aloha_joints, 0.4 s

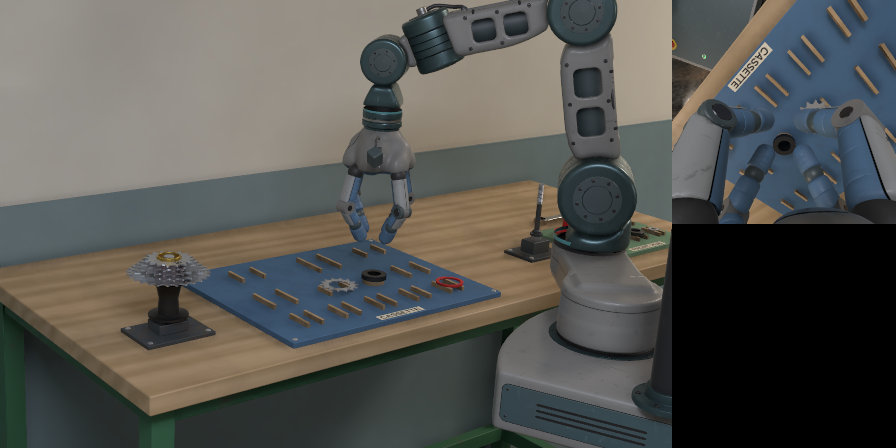R joints 63 -80 3 113 0 64 41, 446 -54 115, 1 0 -100, 91 -40 0, 34, tips 0 -26 157, 26 0 157, 0 27 157, -27 0 157. Torso joints 507. Base. Camera -258 1447 605, 44 -85 -28, -88 -47 5
[1.101, -1.392, 0.054, 1.969, -0.004, 1.113, 0.712, 0.21, 0.000, -0.026, 0.157, 0.026, 0.000, 0.157, 0.000, 0.027, 0.157, -0.027, 0.000, 0.157, 0.507, 0.000, 0.000, 0.000]

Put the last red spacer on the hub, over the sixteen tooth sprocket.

[1.288, -1.369, -0.036, 2.161, -0.001, 1.016, 0.499, 0.22, 0.000, -0.027, 0.157, 0.026, 0.000, 0.157, 0.000, 0.027, 0.157, -0.027, 0.000, 0.157, 0.507, 0.000, 0.000, 0.000]
